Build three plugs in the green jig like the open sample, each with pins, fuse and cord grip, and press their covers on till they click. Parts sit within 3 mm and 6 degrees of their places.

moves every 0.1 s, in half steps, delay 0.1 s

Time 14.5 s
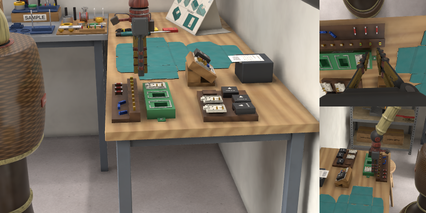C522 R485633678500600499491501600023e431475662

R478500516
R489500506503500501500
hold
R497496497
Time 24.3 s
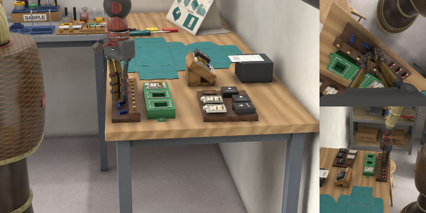C522 R471642639500600500428500570012e431476639

R497504499
hold
hold
R497498499500500500488
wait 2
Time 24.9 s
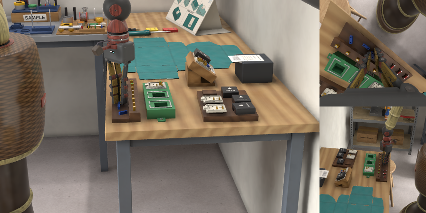C522 R471644639500600500428500570012e433477639

hold
hold
hold
hold
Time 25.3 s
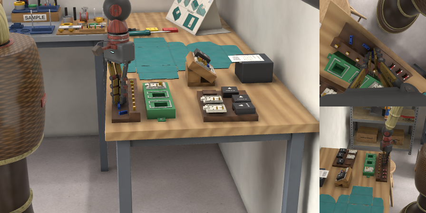C522 R471644639500600500428500570007e433477639

hold
hold
hold
R499466498
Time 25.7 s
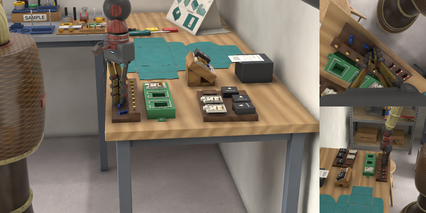C522 R471644639500600500428500570006e433477639

R500438500500506500500
R507440508500536500500
R515462520500566500500
R524482530501582502500
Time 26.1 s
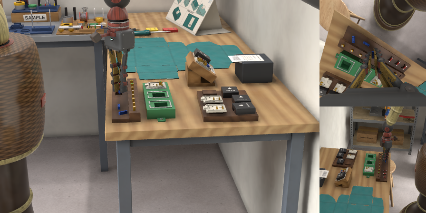C522 R472634640501600500442501582006e427471640

R530494534502588499500
R531498536502590499500
R528500535502590499500
R530498534502590499500
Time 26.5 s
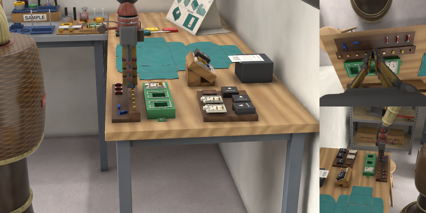C522 R479633648500600499505501600006e428472645

R528500535502590499500
R531498536502590499500
R531500536501588497500
R528500535501588497500
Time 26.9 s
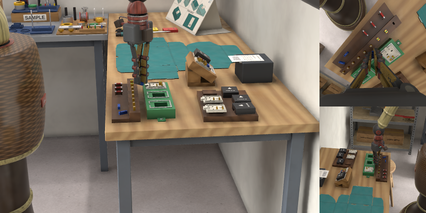C522 R486633656500600500567500575006e432474649

R526500534502584499500
R524498528502574499500
R520498523502560499500
R511498515500540500500
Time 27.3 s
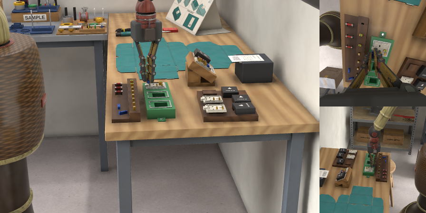C522 R492634663500600500597500525006e435477653

R507496508500524500500
R503496501502512499500
hold
hold
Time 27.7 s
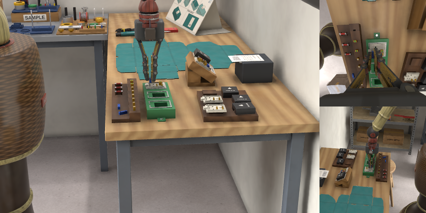C522 R493634665500600500600500509006e436478654

R497496499
hold
hold
hold
R496504508
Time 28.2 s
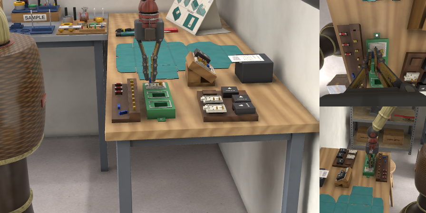C522 R493634665500600500600500509006e436478654

R494512514
R493514511
R497508503499500498500
R497506499
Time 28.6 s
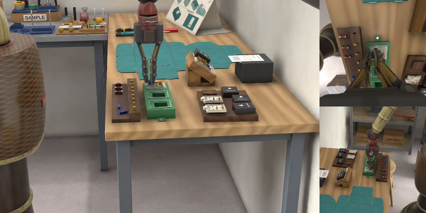C522 R493636668500600500600500509006e437479656

R499504498
R499502498
hold
hold
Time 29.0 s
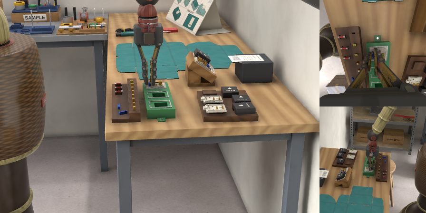C522 R493638668500600500600500509006e438480656

hold
hold
R497496499500500500510
R497496499500500500506
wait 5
